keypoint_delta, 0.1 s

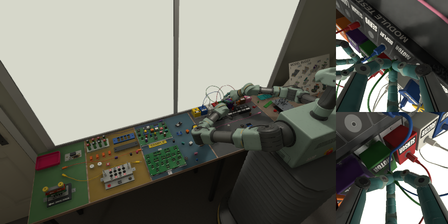R 433 1020 1259, -57 72 40, -60 -70 40, 3, tips 0 -5 143, 11 3 145, -11 3 145. L 376 1044 1139, 18 71 68, -12 70 -70, 5, tips 0 9 144, 11 -3 146, -11 -3 146. Base. Camera 1099, -1 67 74, 100 2 0

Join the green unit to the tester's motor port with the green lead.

R500502500497498501503504498t500506496i484493491m517493490 L500501500500505496501498503t500499500i477503487m523503487 B500500500
